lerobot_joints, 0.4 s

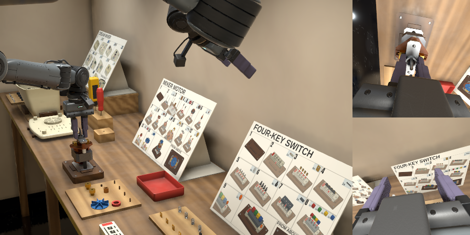R joints 28 62 -46 132 -56 -71 137, 471 -281 476, 74 -16 -65, -28 -95 -9, 94. L joints -6 -1 17 85 -1 -79 59, 369 349 148, 0 0 -100, 97 -26 0, 23. Torso joints 754. Base. Camera -417 -1061 720, 63 72 -31, 75 -66 0
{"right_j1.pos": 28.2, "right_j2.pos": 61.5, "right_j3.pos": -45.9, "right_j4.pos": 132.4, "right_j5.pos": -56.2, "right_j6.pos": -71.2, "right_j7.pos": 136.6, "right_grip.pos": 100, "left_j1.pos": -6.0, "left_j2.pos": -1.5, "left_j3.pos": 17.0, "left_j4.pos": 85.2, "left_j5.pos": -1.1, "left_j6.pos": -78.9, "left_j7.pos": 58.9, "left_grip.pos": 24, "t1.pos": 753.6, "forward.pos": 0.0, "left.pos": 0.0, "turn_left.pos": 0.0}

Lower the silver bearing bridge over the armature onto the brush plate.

{"right_j1.pos": 28.2, "right_j2.pos": 61.6, "right_j3.pos": -45.9, "right_j4.pos": 132.5, "right_j5.pos": -56.2, "right_j6.pos": -71.2, "right_j7.pos": 136.6, "right_grip.pos": 100, "left_j1.pos": -5.9, "left_j2.pos": -1.2, "left_j3.pos": 16.6, "left_j4.pos": 84.3, "left_j5.pos": -0.8, "left_j6.pos": -78.3, "left_j7.pos": 59.0, "left_grip.pos": 13, "t1.pos": 753.5, "forward.pos": 0.0, "left.pos": 0.0, "turn_left.pos": 0.0}
